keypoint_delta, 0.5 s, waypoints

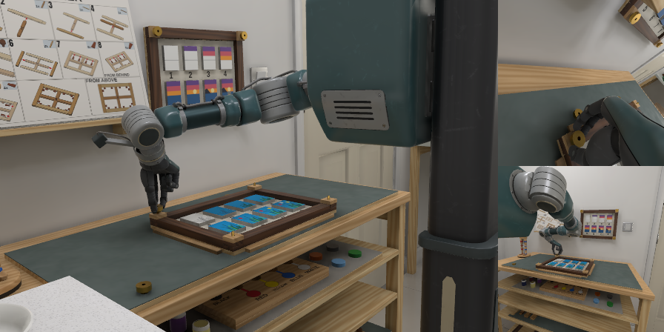R -229 288 1047, 0 100 0, 8 0 100, 22, tips 15 28 125, 24 65 125, 6 66 125, -10 43 56, -22 42 51. Base. Camera 357, -1 19 98, 100 4 0

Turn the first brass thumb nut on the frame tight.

R502501500540500511460500490t500497500i500503500m500503500r500499504l500498505
